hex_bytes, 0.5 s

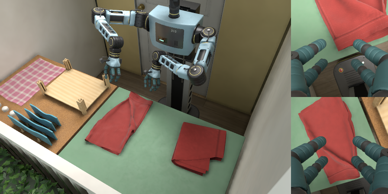R -264 978 1054, -23 89 -39, -60 19 78, 39, tips 19 -28 131, 19 28 131, -19 28 131, -19 -28 131. L -32 1132 1116, -29 89 -36, -61 12 78, 40, tips 19 28 131, 19 -28 131, -19 -28 131, -19 28 131. Base. Camera 1282, -4 74 67, 100 6 0

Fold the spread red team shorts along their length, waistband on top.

6019548E67A2781A9DA5F80080080080080080080080080080080080078773586C831790382A42800800800800800800800800800800800800800800800
